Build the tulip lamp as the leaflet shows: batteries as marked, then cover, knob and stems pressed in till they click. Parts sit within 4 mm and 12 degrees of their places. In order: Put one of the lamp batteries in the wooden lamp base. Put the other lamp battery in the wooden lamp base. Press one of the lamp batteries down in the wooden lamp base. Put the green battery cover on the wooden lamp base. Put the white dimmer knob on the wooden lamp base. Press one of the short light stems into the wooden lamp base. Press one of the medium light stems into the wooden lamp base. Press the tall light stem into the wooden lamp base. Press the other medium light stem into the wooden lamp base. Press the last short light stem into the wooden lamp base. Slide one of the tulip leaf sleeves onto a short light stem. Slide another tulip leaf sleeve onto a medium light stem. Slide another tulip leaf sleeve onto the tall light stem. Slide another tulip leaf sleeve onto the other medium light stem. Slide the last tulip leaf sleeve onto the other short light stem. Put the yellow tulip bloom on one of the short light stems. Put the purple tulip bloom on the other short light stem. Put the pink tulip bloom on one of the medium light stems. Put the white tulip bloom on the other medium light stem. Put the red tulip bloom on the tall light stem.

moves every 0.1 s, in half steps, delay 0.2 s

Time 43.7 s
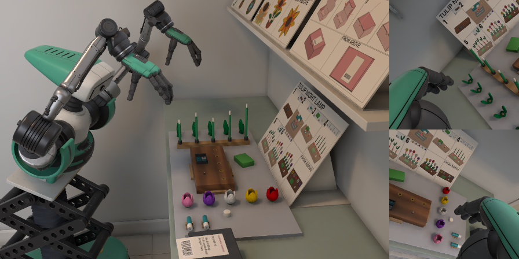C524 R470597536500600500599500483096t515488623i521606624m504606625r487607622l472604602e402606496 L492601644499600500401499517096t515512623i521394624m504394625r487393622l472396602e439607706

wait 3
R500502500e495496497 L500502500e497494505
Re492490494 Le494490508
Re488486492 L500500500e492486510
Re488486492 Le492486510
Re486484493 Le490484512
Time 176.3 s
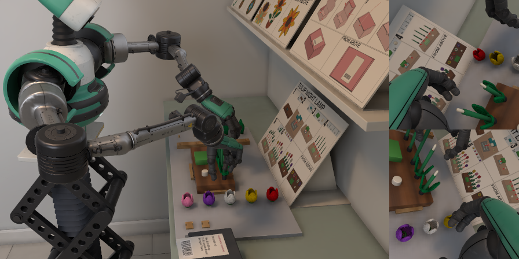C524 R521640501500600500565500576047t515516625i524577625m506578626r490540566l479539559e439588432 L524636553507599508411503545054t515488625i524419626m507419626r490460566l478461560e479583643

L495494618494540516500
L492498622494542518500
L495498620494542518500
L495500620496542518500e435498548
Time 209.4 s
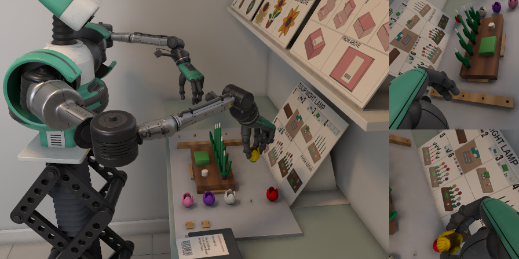C524 R545629516501600500566500575029t515524624i524568625m506568625r490541560l479541555e462588449 L497633630493600494433499574055t515488624i524418625m506419625r490460566l478461559e408580682

R468482603500498500500
R465498609
R465498609
R465498609
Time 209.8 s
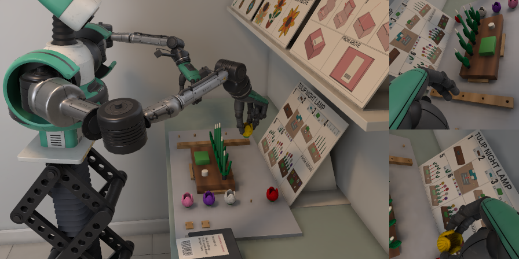C524 R540619531500600499566500576029t515524624i524568625m506568625r490541560l479541555e466583453 L497633630492600494433499574055t515488624i524418625m506419625r490460566l478461559e408580682

R465500609e535490558
R465500609
R465500609
R466500607
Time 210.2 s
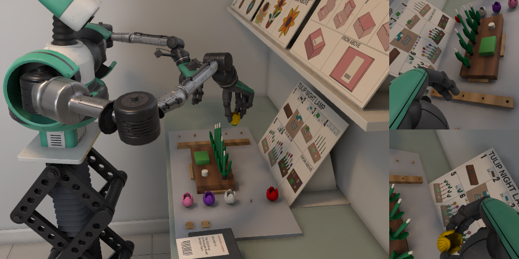C524 R533618552500600499565500576029t515524624i524568625m506568625r490541560l479541555e473582464 L497633630493600494433499574055t515488624i524418625m506419625r490460566l478461559e408580682

R468502607
R468506607e522492581
R469524593
R477550570
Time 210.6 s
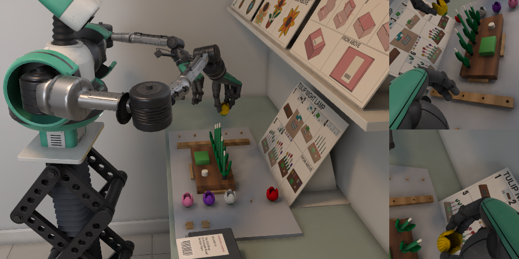C524 R527619574500600500565500576029t515524624i524568625m506568625r490541560l479541555e479581478 L497633630492600494433499574055t515488624i524418625m506419625r490460566l478461559e408580682

R486564539
R494558516
R500536502
R500516498
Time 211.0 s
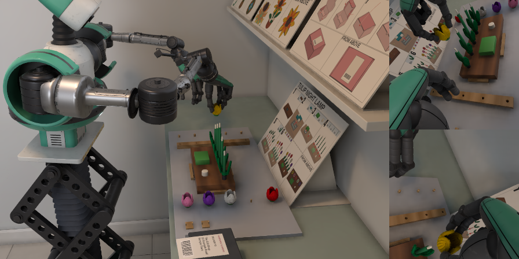C524 R522628590500600499565500576029t515524624i524568625m506568625r490541560l479541555e481585490 L497633630493600494433499574055t515488624i524418625m506419625r490460566l478461559e408580682

hold
hold
hold
R498506500502502496500
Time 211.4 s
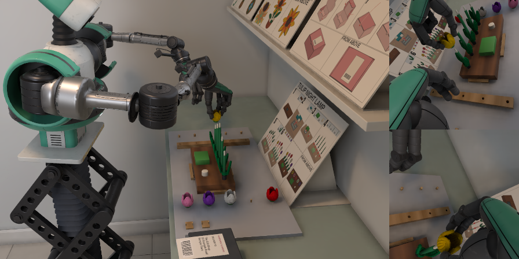C524 R522632590501600500565500576029t515524624i524568625m506568625r490541560l479541555e481586490 L497633630493600494433499574055t515488624i524418625m506419625r490460566l478461559e408580682

R496514498505504492500
R496520498
R498522500
R500522502500500498500
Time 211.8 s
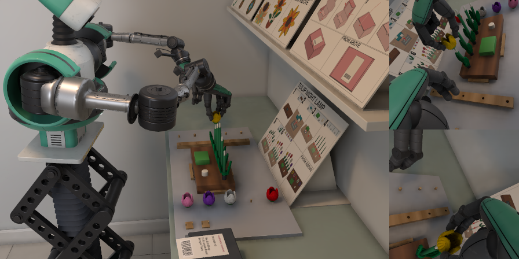C524 R522634590504600502566496575029t515524624i524568625m506568625r490541560l479541555e481587489 L497633630493600494433499574055t515488624i524418625m506419625r490460566l478461559e408580682

R500522500
R498514500e500500498
hold
hold
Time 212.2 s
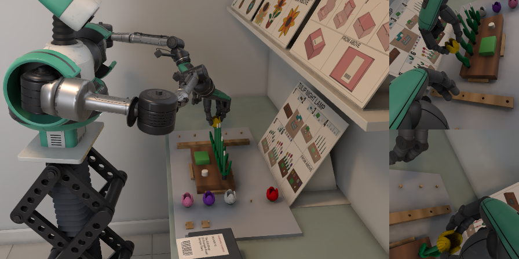C524 R521638590505600502566496575029t515524624i524568625m506568625r490541560l479541555e481590488 L497633630493600494433499574055t515488624i524418625m506419625r490460566l478461559e408580682

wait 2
Rt500503500i500499500m500498500
Rt500501500i500500501m500499500
Rt500499500i500501500m500501500
Rt500498500i500502500m500502500
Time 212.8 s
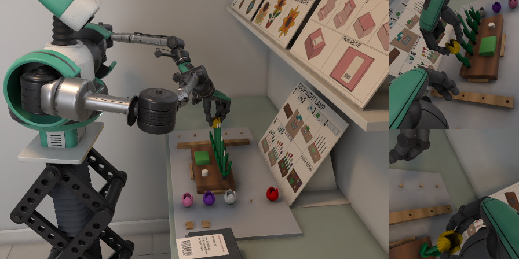C524 R521638590505600502566496575029t515523625i524568626m506568626r490541560l479541555e481589488 L497633630493600494433499574055t515488624i524418625m506419625r490460566l478461559e408580682

Rt500498500i500503500m500503500
Rt500497500i500503500m500503500
Rt500493500i500508500m500508500r500500502l500500502
Rt500495500r500499503l500498503
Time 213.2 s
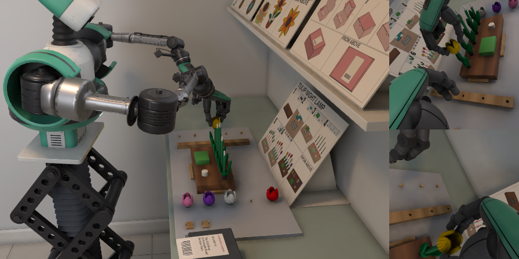C524 R521638590505600502566496575034t515521625i524571626m506570626r490541560l479541555e481589488 L497633630493600494433499574055t515488624i524418625m506419625r490460566l478461559e408580682

Rr500499504
Rl500499503
Rr500500502
hold
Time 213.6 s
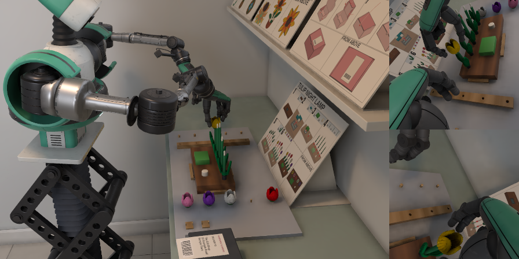C524 R521638590505600502566496575047t515516625i524578626m506578626r491540565l479539559e481589488 L497633630493600494433499574055t515488624i524418625m506419625r490460566l478461559e408580682

R500486500
R500464500r499500501
R501438494
R500416484500500502500
R496422457
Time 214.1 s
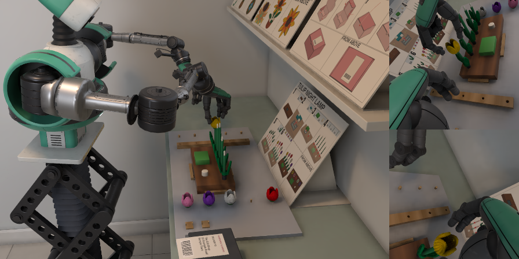C524 R521634590505600502566496575047t515516625i524578626m506578626r490540566l479539559e481588488 L497633630492600494433499574055t515488624i524418625m506419625r490460566l478461559e408580682

R491454423e485478428
R488488394498498502500e473492405
R487498382498498504500e464498398
R487502382e455502399
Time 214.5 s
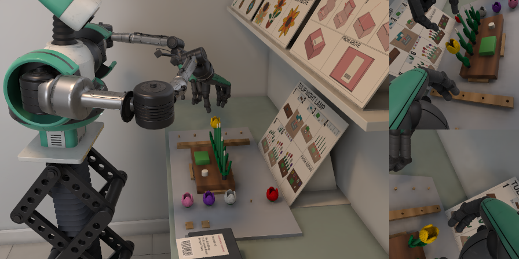C524 R520622576504600502566496575047t515516625i524578626m506578626r490540566l478539559e478582476 L497633630493600494433499574055t515488624i524418625m506419625r490460566l478461559e408580682

R487502382
R487502384
R485502384498498504500
R487502384
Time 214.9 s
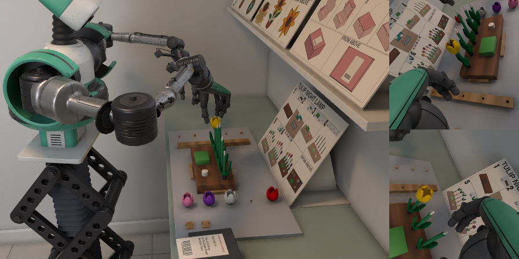C524 R518622556503600501566497575047t515516625i524578626m506578626r490540566l478539559e471582460 L497633630492600494433499574055t515488624i524418625m506419625r490460566l478461559e408580682

R487500382498498504500
R487504382e418494430
R487508384498500504500
R490528399
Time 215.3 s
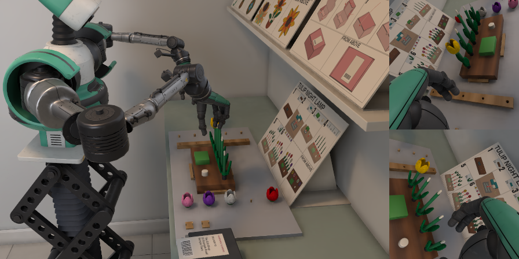C524 R515622533502600500565498576047t515516625i524578626m506578626r490540566l478539559e457583444 L497633630493600494433499574055t515488624i524418625m506419625r490460566l478461559e408580682

R491562425
R494594455
R498610480500498502500
R501612494
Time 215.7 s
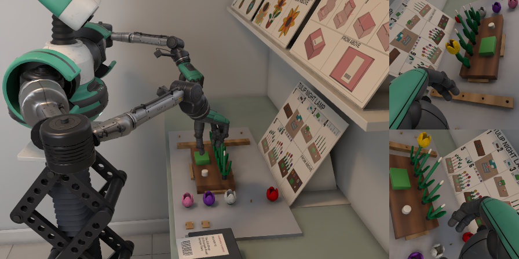C524 R513630515501600500565500576047t515516625i524578626m506578626r490540566l478539559e443584434 L497633630493600494433499574055t515488624i524418625m506419625r490460566l478461559e408579682

R500608500e505526507
R498590500
R498566500
R498538500
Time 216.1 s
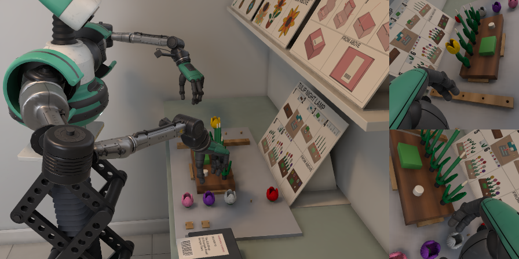C524 R513652513500600500565501576047t515516625i524578626m506578626r490540566l478539559e441590434 L497633630492600494433499574055t515488624i524418625m506419625r490460566l478461559e408580682

R500516500
hold
hold
hold
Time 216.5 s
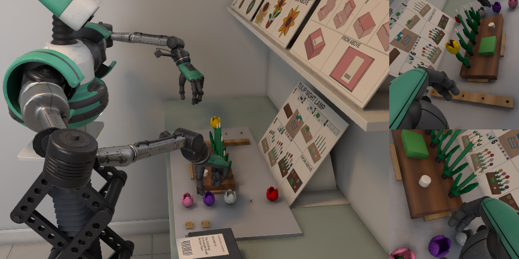C524 R513659513500600500565500576047t515516625i524578626m506578626r490540566l478539559e442592435 L497633630493600494433499574055t515488624i524418625m506419625r490460566l478461559e408580682

hold
R500516500500502500500
R500534500
R498544500
R500538500
R500522502
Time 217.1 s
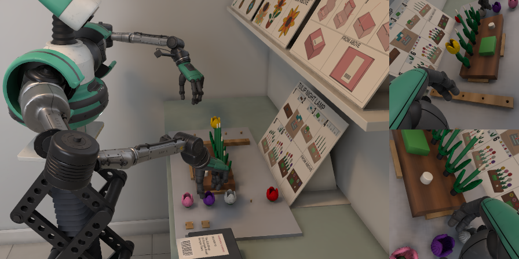C524 R513663513500600500565500576047t515516625i524578626m506578626r490540566l478539559e442593435 L497633630493600494433499574055t515488624i524418625m506419625r490460566l478461559e408580682

hold
hold
hold
Rt500505500i500494500m500494500
hold
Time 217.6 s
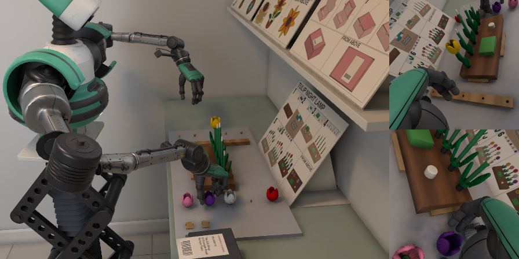C524 R513667513500600500565500576047t515516625i524578626m506578626r490540566l478539559e443595436 L497633630493600494433499574055t515488624i524418625m506419625r490460566l478461559e408580682

Rt500505500i500494500m500494500
Rt500505500i500493500m500494500
Rt500504500i500493500m500494500
Rt500505500i500493500m500494500
